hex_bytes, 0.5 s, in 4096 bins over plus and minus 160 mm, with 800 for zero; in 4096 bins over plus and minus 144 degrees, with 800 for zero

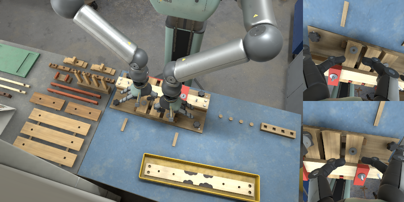R -69 975 493, 1 100 1, -100 0 9, 36, tips 0 -28 129, 23 102 130, 0 26 131, -23 103 129. L 54 974 426, 0 100 -1, -100 0 9, 37, tips 0 28 129, 23 -102 129, 0 -26 131, -23 -103 129. Base. Camera 1064, -3 90 44, 100 3 0

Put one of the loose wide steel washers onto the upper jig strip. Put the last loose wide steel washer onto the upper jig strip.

7F87F2862800800800B74800800800800800800800800800800800800800801865800800800B58800800800800800800800800800800800800800800800
